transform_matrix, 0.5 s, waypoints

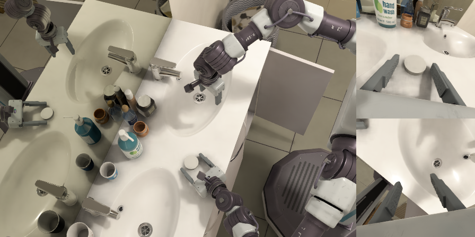R 560 42 979, 0 0 -100, 93 -36 0, 70. L 530 281 872, 84 -40 -37, -43 -90 0, 78. Camera 236 623 2223, 28 -32 -90, -89 -45 -12
right matrix: 0.358 0.934 0.005 0.560 0.934 -0.358 0.002 0.042 0.003 0.004 -1.000 0.979; gripper: 0.070
left matrix: 0.336 -0.434 0.836 0.530 -0.160 -0.901 -0.404 0.281 0.928 0.002 -0.372 0.872; gripper: 0.078

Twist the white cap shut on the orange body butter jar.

right matrix: 0.359 0.934 0.005 0.560 0.934 -0.359 0.002 0.042 0.003 0.004 -1.000 0.979
left matrix: 0.337 -0.433 0.836 0.537 -0.160 -0.901 -0.402 0.278 0.928 0.001 -0.373 0.871
